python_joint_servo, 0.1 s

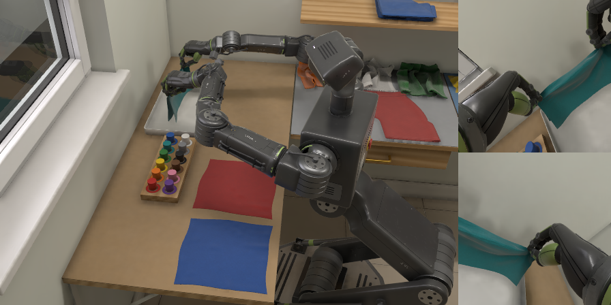R joints 92 55 -84 84 -126 41 -138, 687 -325 164, 47 4 -88, 88 2 47, 0, tips 16 49 121, 24 53 124, 6 53 124, -10 43 56, -22 42 51. L joints 98 -6 -92 67 36 -73 83, 643 -126 160, 45 -3 -89, -89 -1 -45, 0, tips 13 -47 120, 23 -45 124, 5 -58 123, -10 -43 56, -22 -42 51. Torso joints 221. Base. Camera -163 1258 1141, 31 -72 -62, -92 -38 -1
right.servo_j([1.602, 0.964, -1.458, 1.460, -2.207, 0.720, -2.404])
right.gripper.move(0.000)
right.move_thumb(0.016, 0.049, 0.121)
right.move_index(0.024, 0.053, 0.124)
right.move_middle(0.006, 0.053, 0.124)
right.move_ring(-0.010, 0.043, 0.056)
right.move_little(-0.022, 0.042, 0.051)
left.servo_j([1.705, -0.097, -1.600, 1.164, 0.621, -1.281, 1.442])
left.gripper.move(0.000)
left.move_thumb(0.013, -0.047, 0.120)
left.move_index(0.023, -0.045, 0.124)
left.move_middle(0.005, -0.058, 0.123)
left.move_ring(-0.010, -0.043, 0.056)
left.move_little(-0.022, -0.042, 0.051)
torso.move(0.221)
base.move(0.000, 0.000, 0.000)

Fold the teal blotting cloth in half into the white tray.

right.servo_j([1.590, 0.902, -1.460, 1.365, -2.221, 0.679, -2.415])
right.move_thumb(0.019, 0.065, 0.112)
right.move_index(0.021, 0.042, 0.120)
right.move_middle(0.005, 0.044, 0.118)
right.move_little(-0.021, 0.042, 0.051)
left.servo_j([1.688, -0.113, -1.606, 1.074, 0.601, -1.206, 1.412])
left.move_thumb(0.018, -0.062, 0.113)
left.move_index(0.019, -0.034, 0.118)
left.move_middle(0.006, -0.050, 0.120)
left.move_ring(-0.011, -0.042, 0.056)
torso.move(0.220)
